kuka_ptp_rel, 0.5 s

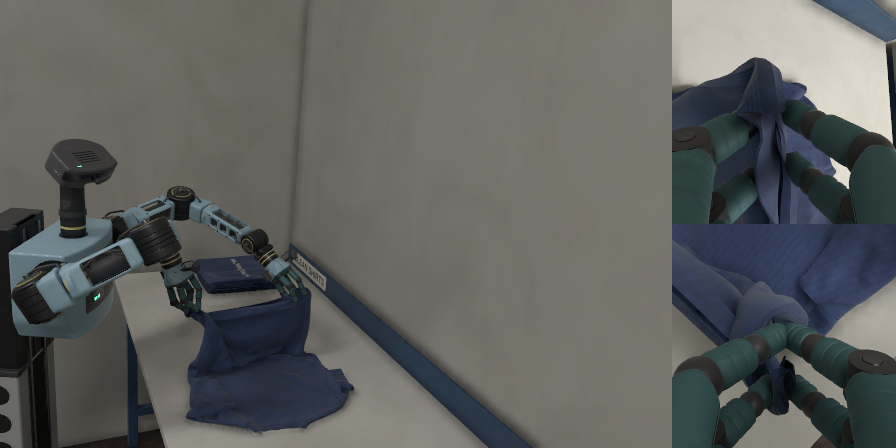R joints 120 -7 -98 107 -87 82 50, 337 103 1026, 42 -3 -91, -43 -89 -17, 0, tips 19 -4 131, 19 5 132, -19 7 131, -19 -9 133. L joints 116 61 -125 98 -89 26 -19, 636 250 1020, 68 -35 -64, 26 -70 66, 0, tips 19 4 131, 19 -11 133, -19 -7 132, -19 5 131. Torso joints 691. Base. Camera 651 -1466 1750, 5 96 -27, 100 -2 9

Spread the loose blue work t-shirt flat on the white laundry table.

R: PTP_REL {A1 -0.01, A2 0.27, A3 -0.04, A4 0.24, A5 -0.05, A6 -0.08, A7 0.01}
L: PTP_REL {A1 0.01, A2 -0.22, A3 -0.02, A4 -0.05, A5 -0.16, A6 0.02, A7 0.28}
SET_base({forward -38.6, left 84.4, turn_left -0.02})
